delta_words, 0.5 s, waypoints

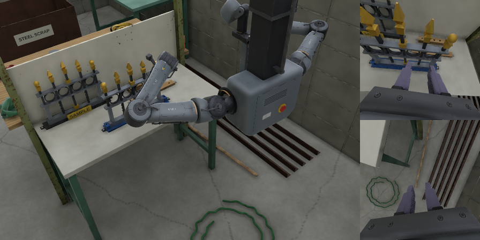R 371 1125 1802, -23 97 11, 42 0 91, 27. L -197 968 1438, -39 67 63, 85 0 53, 39. Base. Camera 1260, -3 66 75, 100 5 0

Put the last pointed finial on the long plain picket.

done
